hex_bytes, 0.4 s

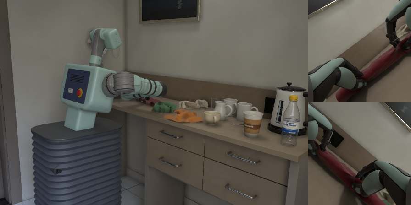R -53 397 2021, 39 77 51, 63 -62 47, 9, tips 14 30 103, 18 51 105, 3 52 105. L -125 402 2132, 59 78 20, -65 61 -45, 0, tips 12 -33 105, 18 -42 106, 3 -46 105. Base. Camera 1259, 0 20 98, 100 -2 0

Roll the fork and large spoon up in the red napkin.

8057BC7BF82C8177D6F3980080080080080080080080080082185F7AE7EA7EB7CBFFF800800800800800800800800800800800800
